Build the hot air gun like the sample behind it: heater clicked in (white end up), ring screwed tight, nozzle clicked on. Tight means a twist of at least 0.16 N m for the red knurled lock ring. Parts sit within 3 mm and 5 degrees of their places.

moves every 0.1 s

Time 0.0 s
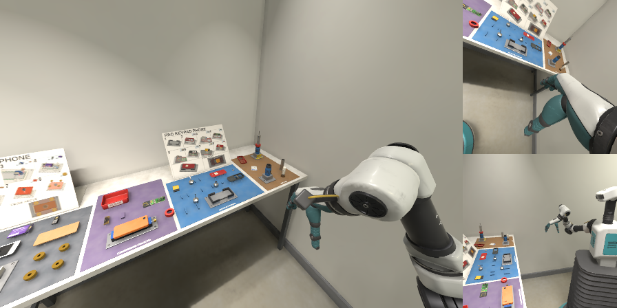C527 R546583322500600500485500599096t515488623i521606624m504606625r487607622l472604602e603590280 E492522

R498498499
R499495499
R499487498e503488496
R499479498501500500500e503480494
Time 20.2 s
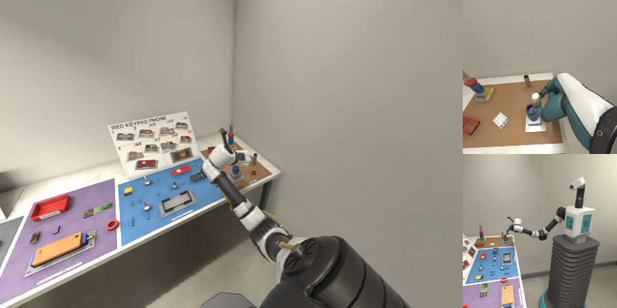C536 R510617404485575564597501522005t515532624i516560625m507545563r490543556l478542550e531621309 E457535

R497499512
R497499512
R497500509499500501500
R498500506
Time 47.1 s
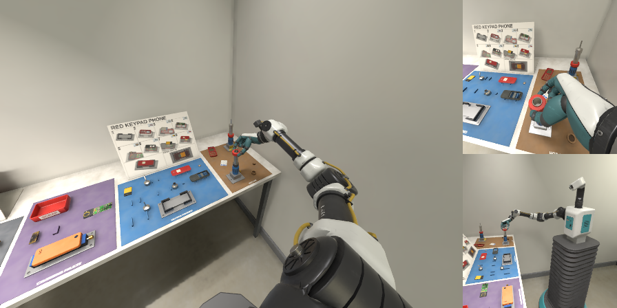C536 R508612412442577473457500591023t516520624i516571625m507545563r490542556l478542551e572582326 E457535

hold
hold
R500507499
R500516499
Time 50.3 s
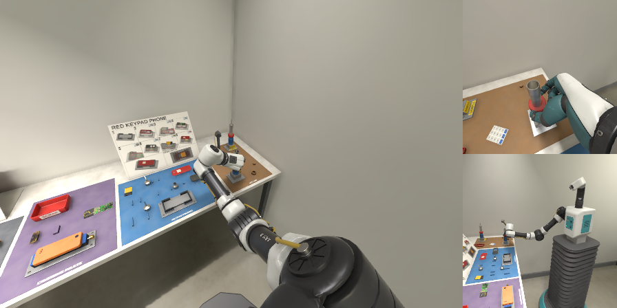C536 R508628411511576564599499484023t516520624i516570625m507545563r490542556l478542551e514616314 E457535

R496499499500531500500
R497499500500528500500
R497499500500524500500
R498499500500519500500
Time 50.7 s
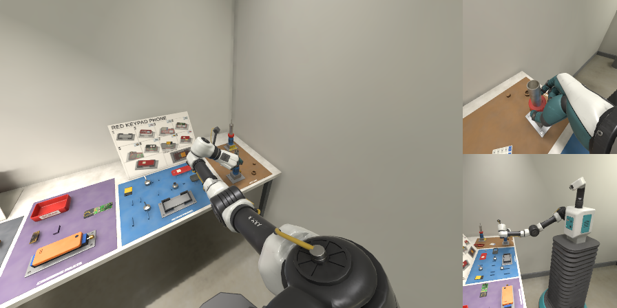C536 R508628410534576555585499448023t515521624i516571625m507545563r490542556l478542551e499600323 E457535

R499499499500511500500
Rt503521495i502479494
hold
hold
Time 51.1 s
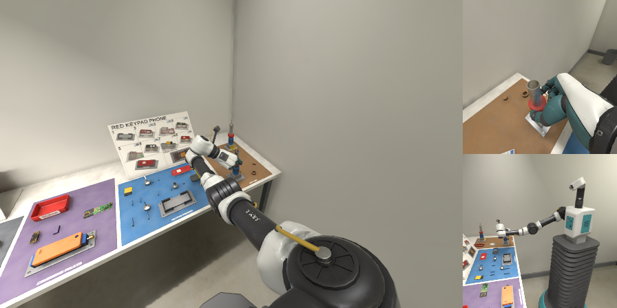C536 R508628410538576553582499443023t516521624i516571625m507545563r490542556l478542551e496593326 E457535

Rt501511498i501489498
Rt499500500i501500500
Rt499498500i500502500
Rt499496500i500504500
Rt500494500i500506500m500499503r500499502l500499501
Rt500495500i500506500m500499507r500497503l501497503
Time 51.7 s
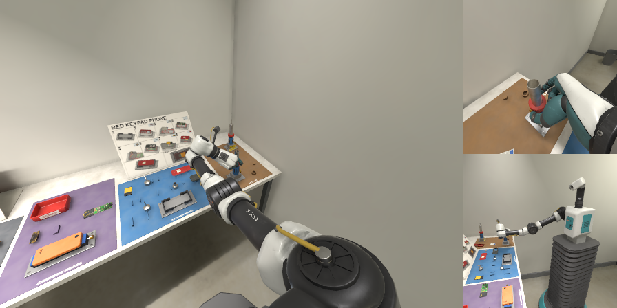C536 R508628410537576553582499443030t515515624i516577625m507544564r490542557l478541551e496593326 E457535

Rt500498500i500503500m500498507r500498506l500499504
Ri499501500m500499507l500499503
R501497498500496500500m500500505r500500503l500501504
R502498498500489500500r500500502l501499504
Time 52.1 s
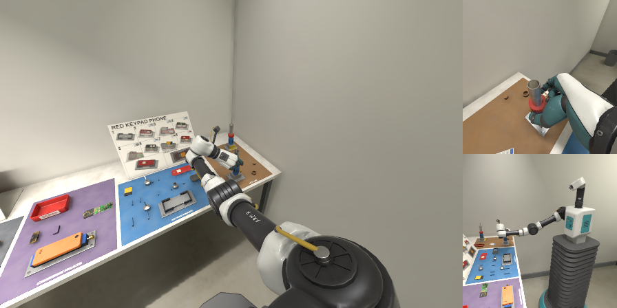C536 R508628410535576554584499446032t515514624i515579625m507543573r490540562l478540556e497595325 E457535

R503499497500482500500r500500502l501499504
R503498497500477500500r500500502
R504497497500474499500r500500502
R504498498500470499500r500500502
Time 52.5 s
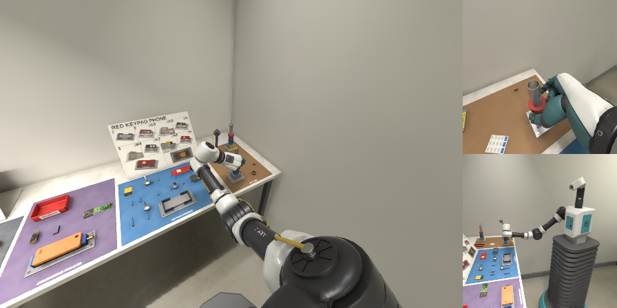C536 R508628410514576563598499479032t515514624i515579625m507544574r490540565l479539559e508611317 E457535

R504499499500465500500m500500501
R505498499500461500500
R506497500500458500500
R505497501501457500500
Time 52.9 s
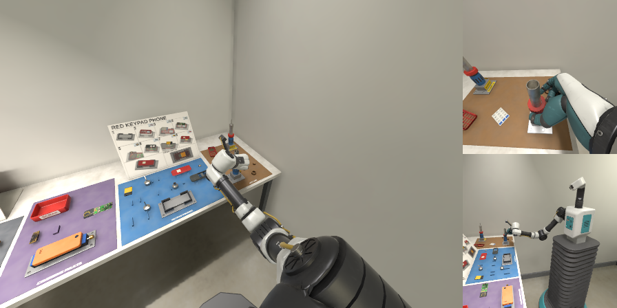C536 R509628411477577560593499538032t515514624i515579625m507544574r490540566l479539559e532621309 E457535

R504497502501456500500
R503497502500457500500
R502497503499456500500
R501497502499459501500
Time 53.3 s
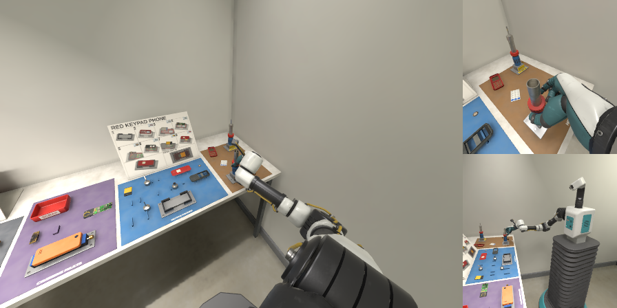C536 R508628411446577534551498586032t515514624i515579625m507544574r490540566l479539559e567609309 E457535

R501497502499465501500
R501497503499471501500
R501497504499474500500
R502496505500477500500
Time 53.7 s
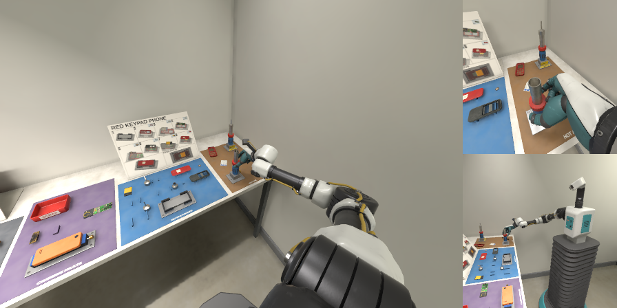C536 R508628411437577509515500599032t515514624i515579625m507544574r490540566l479539559e582588314 E457535

R502496504500479500500
R501498503500480500500
R500498501500480500500
R499498500500480500500
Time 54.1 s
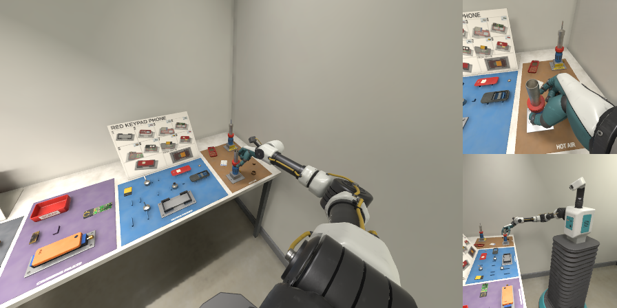C536 R509628412437577488481500598032t515514624i515579625m507544574r490540566l479539559e579585319 E457535

R498497500500481500500
R497498499500486500500
R498498498
hold
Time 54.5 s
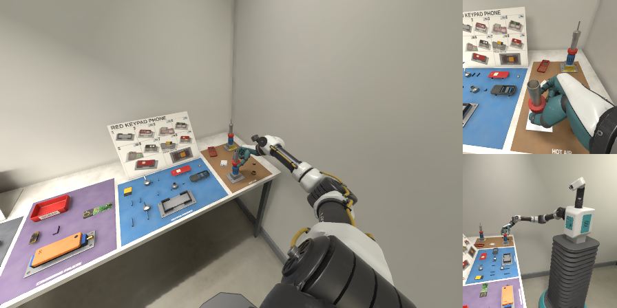C536 R508628411440577478465500594032t515514624i515579625m507544574r490540566l479539559e572588322 E457535

hold
Rt500501500i500499500
Rt500505500i500495500
hold
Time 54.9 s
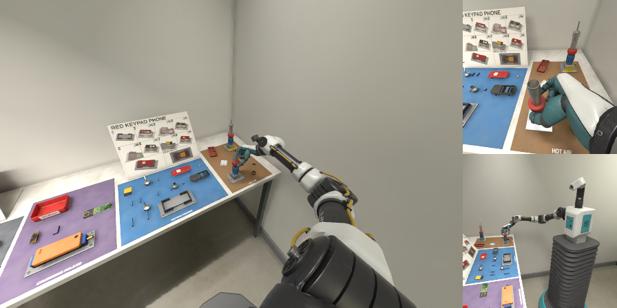C536 R508628412440577478466500594030t515516624i515578625m507544574r490540566l479539559e572588322 E457535

Rt499505500i500495500
Rt499504500i500495500
Rt500499500i500495500
Rt500504499
Rt501513497i502487497m500500497r500501498l500501498
Rt502522495i503479494r500500497l501500497
R500498498500504500500t502523495i503478494m500500497
